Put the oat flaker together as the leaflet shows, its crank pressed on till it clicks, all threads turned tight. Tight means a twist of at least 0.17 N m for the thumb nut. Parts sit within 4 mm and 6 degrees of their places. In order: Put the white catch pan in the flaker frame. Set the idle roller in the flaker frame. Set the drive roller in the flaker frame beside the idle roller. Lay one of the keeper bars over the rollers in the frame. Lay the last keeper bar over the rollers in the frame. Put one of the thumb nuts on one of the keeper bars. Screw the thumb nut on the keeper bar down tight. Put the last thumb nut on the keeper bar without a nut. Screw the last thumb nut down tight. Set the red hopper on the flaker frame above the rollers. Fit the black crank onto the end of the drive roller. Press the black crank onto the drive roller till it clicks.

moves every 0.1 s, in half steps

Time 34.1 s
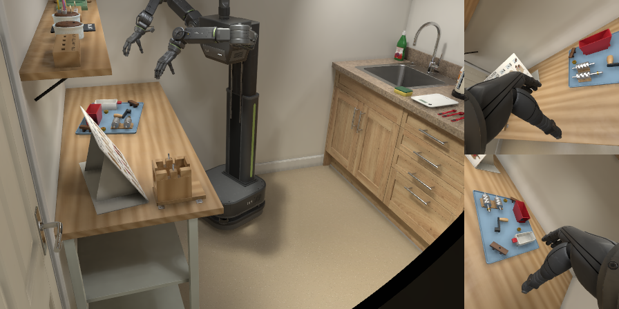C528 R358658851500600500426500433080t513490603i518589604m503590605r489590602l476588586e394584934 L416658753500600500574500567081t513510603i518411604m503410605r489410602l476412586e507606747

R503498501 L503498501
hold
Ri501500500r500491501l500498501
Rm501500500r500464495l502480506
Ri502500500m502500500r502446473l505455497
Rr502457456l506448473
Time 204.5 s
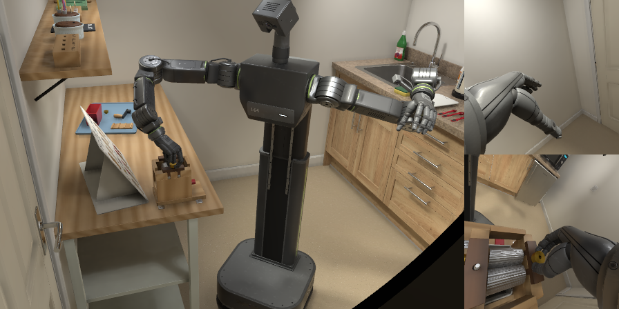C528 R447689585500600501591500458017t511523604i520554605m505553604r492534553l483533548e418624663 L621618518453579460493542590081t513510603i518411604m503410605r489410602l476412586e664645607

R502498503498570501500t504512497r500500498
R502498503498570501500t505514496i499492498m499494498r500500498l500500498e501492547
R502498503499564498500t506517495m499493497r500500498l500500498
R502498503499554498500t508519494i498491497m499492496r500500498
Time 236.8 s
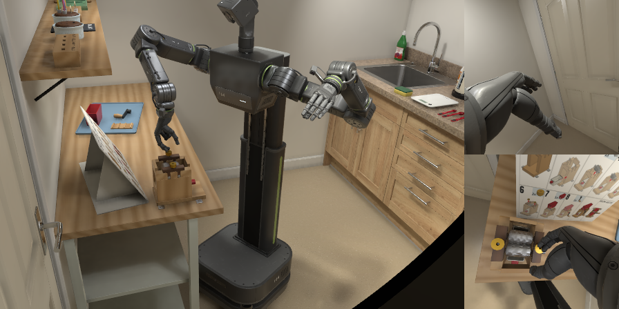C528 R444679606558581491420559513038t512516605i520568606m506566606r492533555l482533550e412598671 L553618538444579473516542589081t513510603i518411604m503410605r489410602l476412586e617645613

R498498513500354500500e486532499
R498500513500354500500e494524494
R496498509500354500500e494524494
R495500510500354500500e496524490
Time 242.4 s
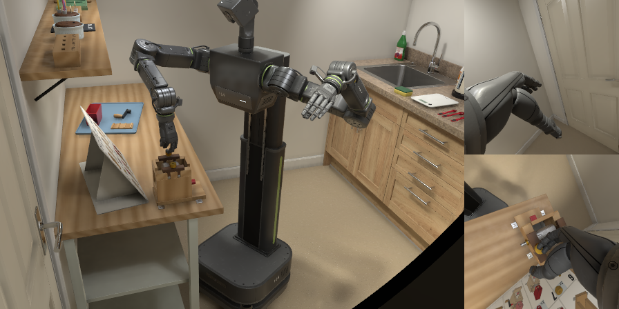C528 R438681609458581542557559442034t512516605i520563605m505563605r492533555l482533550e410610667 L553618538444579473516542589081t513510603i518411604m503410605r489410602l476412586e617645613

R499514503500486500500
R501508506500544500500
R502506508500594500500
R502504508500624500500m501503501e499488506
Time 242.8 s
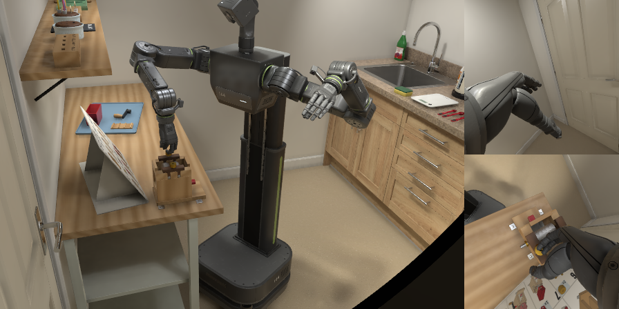C528 R439682609468581549543558431031t512516605i519560605m505560604r492533555l482533550e410612667 L553618538444579473516542589081t513510603i518411604m503410605r489410602l476412586e617645613

R505504509500640500500i501504501m501504501e500480507
R507504507500646500500e501476509
R509504506502650499500m501505501e501476509
R509504504502650499500i501505501e502474511
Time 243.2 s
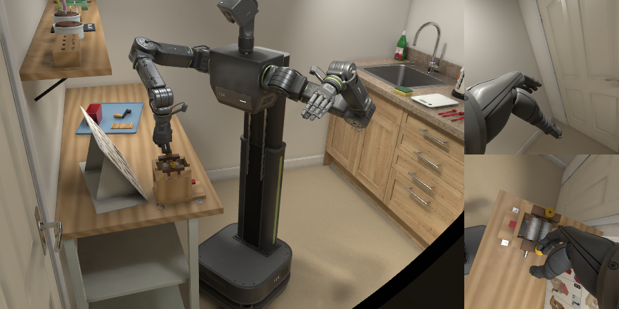C528 R441682610512581557483558421032t512516605i520560605m505561604r492533555l482533550e410608669 L553618538444579473516542589081t513510603i518411604m503410605r489410602l476412586e617645613

R508504502502650499500e504472510
R507506500500650500500i501506501m500505502
R508506498500650500500
R505506497501650497500i501506501e511472503
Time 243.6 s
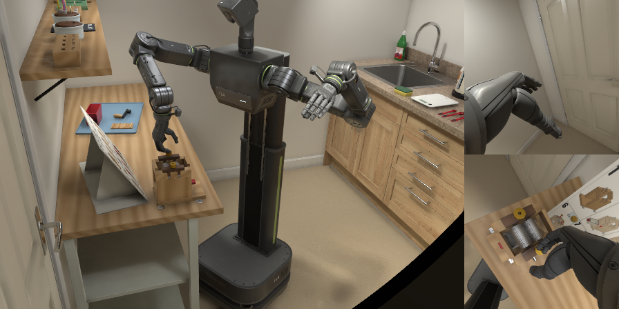C528 R443682608549582530431558457033t512516605i520561605m505562604r492533555l482533550e410604670 L553618538444579473516542589081t513510603i518411604m503410605r489410602l476412586e617645613

R504506495501650497500i501507501m500505502
R502506496501650497500
R501506494502650499500m500505503
R500508496502638499500i501507501e525472487
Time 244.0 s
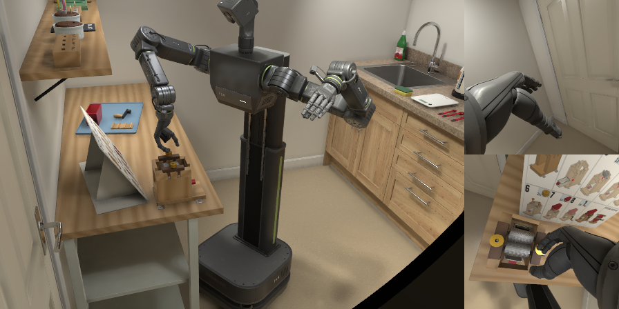C528 R444682606556581485421558520033t512516605i520562605m505562605r492533555l482533550e412599671 L553618538444579473516542589081t513510603i518411604m503410605r489410602l476412586e617645613

R500508496500616500500
R500502500499572498500m501505502
R503492501499516498500i501508501
R503486505501458497500
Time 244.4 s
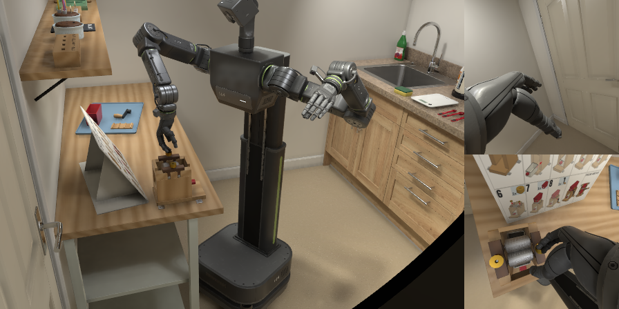C528 R444681604548581467433558545036t512516605i520564606m506564607r492533555l482533550e415595670 L553618538444579473516542589081t513510603i518411604m503410605r489410602l476412586e617645613

R502484508501410497500i501506500
R500488512500380500500m500500499e479524511
R498490513500362500500i500497499m499497498e482528504
R498496513500356500500i499495499m499496498e484530501
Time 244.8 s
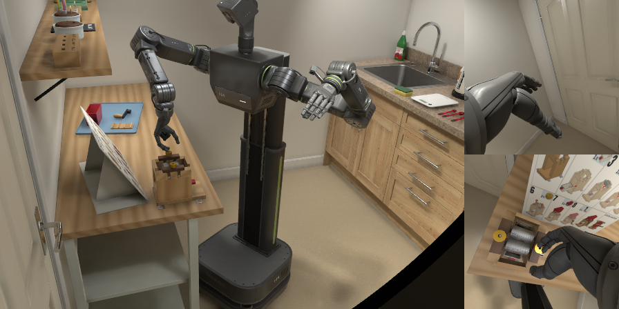C528 R444679607558581503419558497037t512516605i521567606m505565606r492533555l482533550e412598671 L553617538445579473516542589081t513510603i518411604m503410605r489410602l476412586e617645613

R498498513500354500500i499495500e485534498
R496500512500354500500i499497500e491528494
R495498510499354498500e496524490
R492500510500354500500e498524489
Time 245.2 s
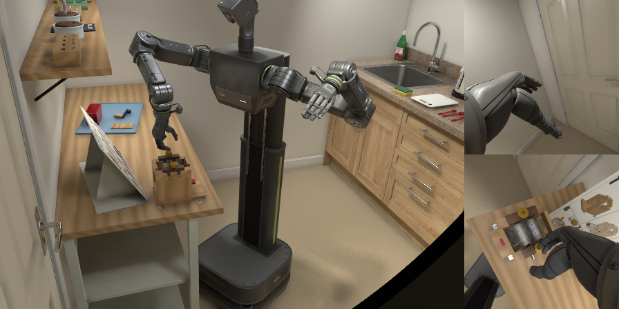C528 R443679609539581544446559440034t512516605i520563606m505563605r492533555l482533550e410603671 L553618538444579473516542589081t513510603i518411604m503410605r489410602l476412586e617645613

R491498508499354498500e498526489
R490500506500354500500e499528487
R489498505500352500500e499530487
R490502504500352500500e507514484
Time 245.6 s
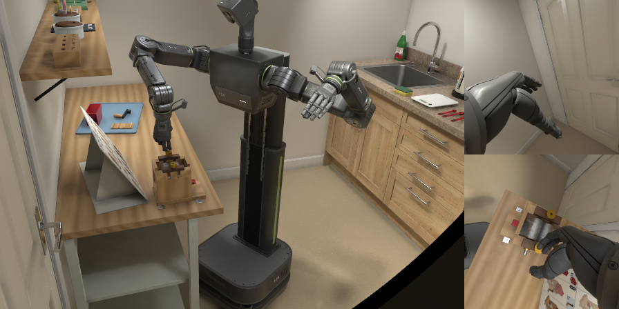C528 R440679610496581559506559419034t512516605i520563605m505563605r492533555l482533550e410607669 L553618538444579473516542589081t513510603i518411604m503410605r489410602l476412586e617645613

R491508501500352500500e509508485
R493514500500366500500e509510485
R494520499500388500500e504518488
R496518500
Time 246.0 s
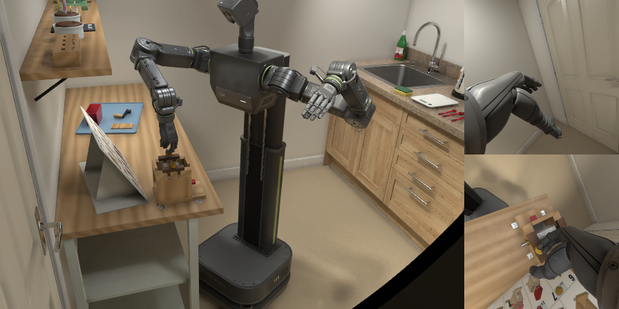C528 R438681609459581542557559442034t512516605i520562605m505563605r492533555l482533550e411609667 L553618538444579473516542589081t513510603i518411604m503410605r489410602l476412586e617645613

R497512502500486500500
R500508504500544500500
R501506506500592500500e503490501
R502506508500624500500m501502501
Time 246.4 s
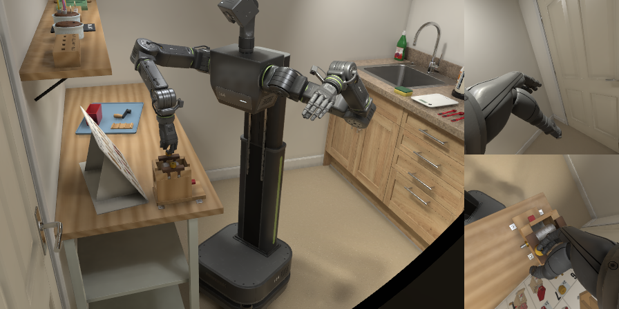C528 R439682609468581549543559432031t512516605i519560605m505560604r492533555l482533550e411609667 L553618538444579473516542589081t513510603i518411604m503410605r489410602l476412586e617645613

R505504509500640500500i501504501m501503502
R505504509500648500500i501505501m501504502
R507504507500650500500i501506501
R508506505502650499500m500505501e502478508
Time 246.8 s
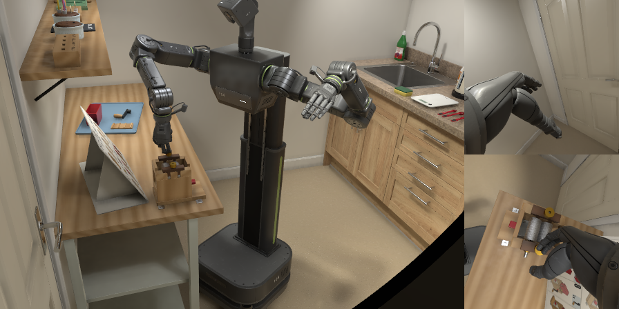C528 R441682610512581557483558420032t512516605i520560605m506561605r492533555l482533550e411606669 L553618538444579473516542589081t513510603i518411604m503410605r489410602l476412586e617645613

R508506502502650499500i501506500e506474506
R507506500502650499500i501506500
R506506499502650499500i502507501m500505502e513470502
R505506497502648499500
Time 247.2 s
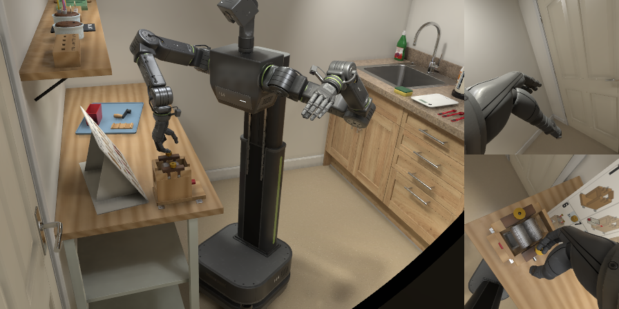C528 R443682608550581530431558457032t512516605i520561605m505561604r492533555l482533550e411602670 L553618538444579473516542589081t513510603i518411604m503410605r489410602l476412586e617645613

R505506497502648499500i502507501m500506502
R504506495500650500500m500506502e511484498
R501506494500650500500i502508501
R500508496499638498500
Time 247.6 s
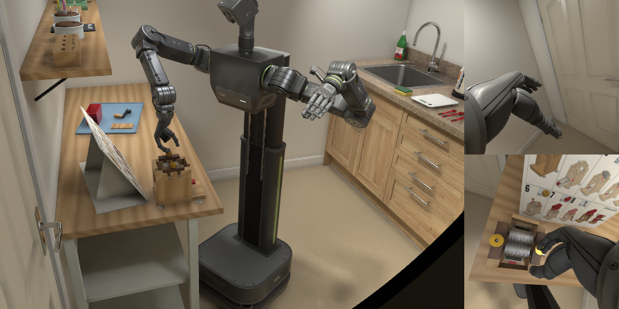C528 R444682606556581485421558520033t512516605i520562605m505562605r492533555l482533550e414597670 L553618538444579473516542589081t513510603i518411604m503410605r489410602l476412586e617645613

R500508496501616497500
R499508498501584497500
R500508500501550497500m500506502
Ri501508500
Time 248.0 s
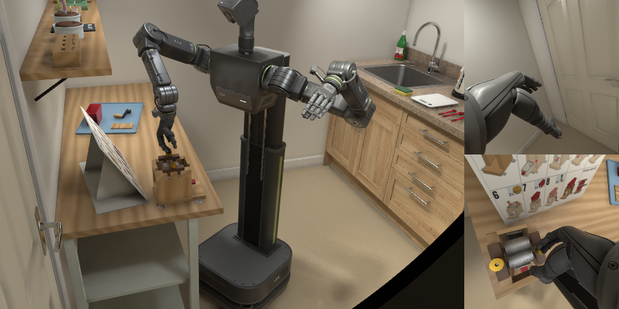C528 R443682604545581463437558551033t512516605i520562605m506562605r492533555l482533550e415595669 L553618538444579473516542589081t513510603i518411604m503410605r489410602l476412586e617645613

hold
Rm499506502
Ri501508501
hold
R501506502499498498500e504498495
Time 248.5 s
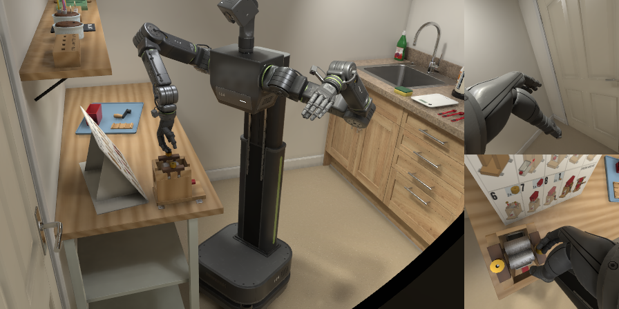C528 R443682604544581462438558552033t512516605i520562605m505562605r492533555l482533550e416595669 L553618538444579473516542589081t513510603i518411604m503410605r489410602l476412586e617645613

R502498503499480498500i501508501
R503488505500454500500
R502486508500418500500m500506502
R501484509500388500500
